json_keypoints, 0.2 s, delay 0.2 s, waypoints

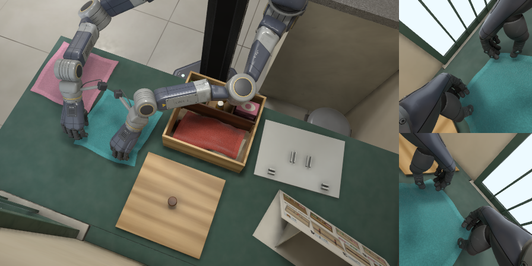R 605 -322 42, 1 0 -100, 96 28 1, 26, tips 15 27 124, 21 67 126, 4 68 125, -13 68 122, -27 70 109. L 621 -163 43, 0 0 -100, -92 40 -1, 26, tips 15 -27 124, 21 -67 125, 4 -67 126, -13 -67 122, -27 -69 110. Base. Camera 896 140 1130, -36 -6 -93, -32 94 7
{"right": {"points": [604.7, -322.9, 161.8, 583.3, -329.0, 41.7, 627.6, -315.9, 42.0], "thumb": [14.8, 26.5, 124.4], "index": [20.8, 67.4, 125.7], "middle": [3.7, 68.1, 125.3], "ring": [-12.5, 67.8, 121.6], "little": [-27.4, 69.8, 109.3]}, "left": {"points": [620.1, -162.9, 163.0, 599.8, -154.3, 42.8, 641.6, -172.4, 43.1], "thumb": [14.7, -26.7, 124.4], "index": [20.9, -67.2, 125.4], "middle": [4.4, -67.2, 125.7], "ring": [-12.6, -67.4, 121.7], "little": [-27.2, -69.4, 109.5]}, "base": [0.0, 0.0, 0.000]}

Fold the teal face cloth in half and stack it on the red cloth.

{"right": {"points": [566.0, -311.8, 165.8, 537.7, -320.6, 45.6, 596.2, -303.2, 46.0], "thumb": [14.7, 19.8, 124.3], "index": [20.8, 73.3, 125.7], "middle": [3.7, 74.1, 125.4], "ring": [-12.5, 74.6, 121.6], "little": [-27.4, 76.6, 109.4]}, "left": {"points": [581.6, -154.5, 166.7, 554.0, -142.8, 46.6, 609.9, -167.1, 46.8], "thumb": [14.6, -19.7, 124.4], "index": [21.0, -73.3, 125.5], "middle": [4.4, -73.9, 125.2], "ring": [-12.6, -73.8, 121.8], "little": [-27.2, -75.7, 109.6]}}
